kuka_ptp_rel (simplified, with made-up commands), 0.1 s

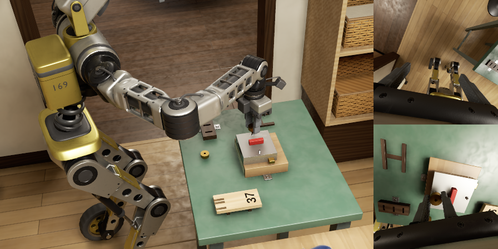R joints 112 75 -113 102 -85 88 -161, 410 -398 920, 0 0 -100, 11 -99 0, 25. L joints 144 43 -112 104 -49 98 -123, 360 183 1136, 0 0 -100, 0 -100 0, 110. Torso joints 356. Camera -181 -1343 1873, 29 71 -64, 90 -43 -7

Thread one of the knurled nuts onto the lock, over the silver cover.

R: PTP_REL {A1 -0.26, A2 0.05, A3 -0.07, A4 -0.17, A5 -0.13, A6 -0.29, A7 -0.21}
R: GRIP(0.7)
